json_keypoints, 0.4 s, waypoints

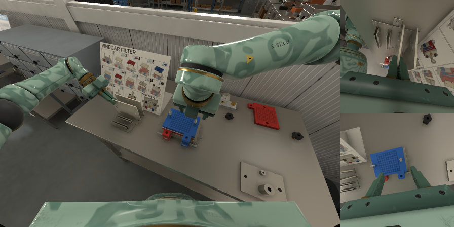R 384 -79 208, 32 -13 -94, -37 -93 0, 66. L 538 279 103, -26 -66 -71, 93 -38 0, 4. Base. Head 0 52. Camera 143 0 511, 61 0 -79, 0 -100 0
{"right": {"points": [345.3, -63.7, 320.5, 399.9, -39.1, 207.9, 367.6, -119.2, 207.9]}, "left": {"points": [569.5, 357.6, 187.8, 548.8, 274.6, 102.9, 526.8, 283.5, 102.8]}, "base": [0.0, 0.0, 0.000], "head": [-0.001, 0.909]}

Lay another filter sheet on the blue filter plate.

{"right": {"points": [345.1, -62.9, 321.1, 399.8, -38.6, 208.4, 367.5, -118.7, 208.5]}, "left": {"points": [569.3, 357.7, 193.2, 546.9, 275.4, 108.3, 528.3, 282.9, 108.3]}, "base": [0.1, 0.0, 0.000]}
